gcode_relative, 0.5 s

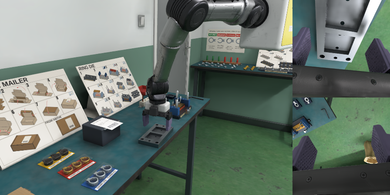R 598 -170 1393, 0 0 -100, 0 -100 0, 94. L 209 565 858, 0 0 -100, -93 -36 0, 94. Base. Camera -418 1217 1271, 69 -65 -31, -68 -73 0

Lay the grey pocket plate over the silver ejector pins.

T2 G91 G1 X-0.8 Y1.3 Z-20.7
